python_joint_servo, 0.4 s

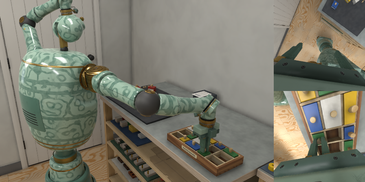R joints 107 104 -112 84 116 -93 -61, 270 -675 64, -1 -1 -100, 93 -36 -1, 13. L joints 168 51 -105 109 -95 143 -173, 287 239 485, 10 0 -100, 0 -100 0, 110. Torso joints 334. Base. Camera -637 -1042 680, 72 60 -34, 63 -77 -1
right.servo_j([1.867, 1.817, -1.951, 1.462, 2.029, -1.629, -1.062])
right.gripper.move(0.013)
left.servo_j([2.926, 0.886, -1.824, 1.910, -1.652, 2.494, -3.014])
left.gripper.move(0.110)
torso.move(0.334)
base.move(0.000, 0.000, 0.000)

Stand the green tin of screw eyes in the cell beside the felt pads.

right.servo_j([1.865, 1.813, -1.956, 1.458, 2.028, -1.621, -1.066])
right.gripper.move(0.026)
